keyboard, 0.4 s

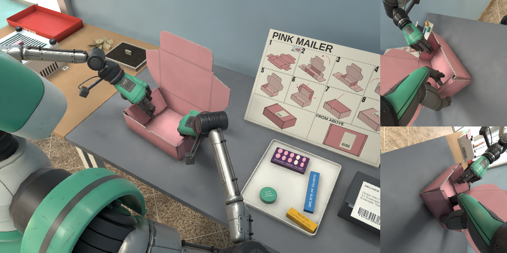R -12 743 663, 29 89 34, -82 5 57, 4, tips 15 47 123, 24 67 124, 7 65 123, -10 44 56, -22 42 51. L -200 735 805, 15 93 33, -81 -8 59, 49, tips 15 -24 125, 23 -100 126, 6 -78 126, -10 -40 66, -22 -39 60. Base. Camera 783, -4 72 69, 100 5 0

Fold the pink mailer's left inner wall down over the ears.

R> x4 L> a1 f3 i3 e1 l1 x5 thumb 0 -4 0
